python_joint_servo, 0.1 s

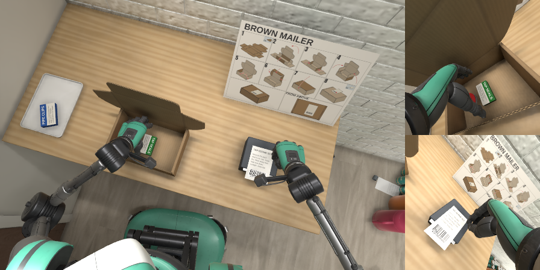R joints 49 101 -45 129 77 -51 33, 426 -339 993, 0 0 -100, 99 10 0, 0, tips 14 42 123, 22 51 126, 4 49 125, -13 50 122, -27 53 109. L joints 34 30 -36 127 22 -97 39, 449 95 930, 0 0 -100, -99 16 0, 96, tips 15 12 123, 21 -105 125, 4 -105 125, -12 -106 122, -28 -104 102. Torso joints 258. Base. Camera 244 -129 1874, 25 3 -97, 12 -99 0
right.servo_j([0.859, 1.767, -0.780, 2.254, 1.342, -0.897, 0.573])
right.gripper.move(0.000)
right.move_thumb(0.014, 0.042, 0.123)
right.move_index(0.022, 0.051, 0.126)
right.move_middle(0.004, 0.049, 0.125)
right.move_ring(-0.013, 0.050, 0.122)
right.move_little(-0.027, 0.053, 0.109)
left.servo_j([0.595, 0.523, -0.626, 2.225, 0.390, -1.700, 0.681])
left.gripper.move(0.096)
left.move_thumb(0.015, 0.012, 0.123)
left.move_index(0.021, -0.105, 0.125)
left.move_middle(0.004, -0.105, 0.125)
left.move_ring(-0.012, -0.106, 0.122)
left.move_little(-0.028, -0.104, 0.102)
torso.move(0.258)
base.move(0.000, 0.000, 0.000)

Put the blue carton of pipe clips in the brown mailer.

right.servo_j([0.859, 1.767, -0.780, 2.255, 1.341, -0.897, 0.574])
right.move_thumb(0.015, 0.044, 0.123)
right.move_index(0.022, 0.049, 0.125)
right.move_ring(-0.013, 0.051, 0.122)
left.servo_j([0.669, 0.506, -0.567, 2.245, 0.465, -1.808, 0.669])
left.move_index(0.021, -0.104, 0.125)
left.move_middle(0.004, -0.106, 0.125)
left.move_little(-0.028, -0.104, 0.103)
